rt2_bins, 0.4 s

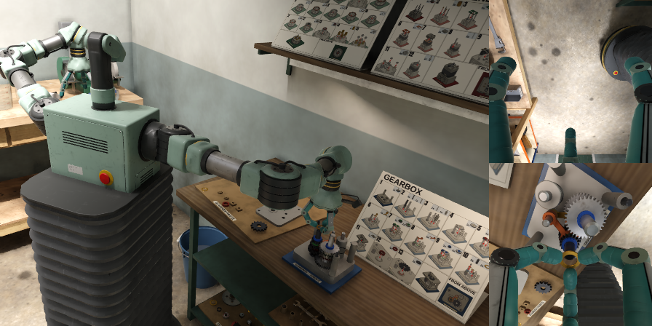R 172 -657 146, 0 0 -100, -86 51 0, 22, tips 0 -20 132, 16 9 132, -16 9 132. L 460 449 321, 0 0 -100, 0 -100 0, 142, tips 0 82 147, 71 -41 147, -71 -41 147. Base. Camera -868 -699 842, 86 25 -44, 32 -94 9

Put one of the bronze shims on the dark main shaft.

0 128 128 110 128 128 128 243 128 128 128 128 128 128 128 128 128 128 128 128 128 128 128 0 128 128 128 128 128 128 128 128 128 128 128 128
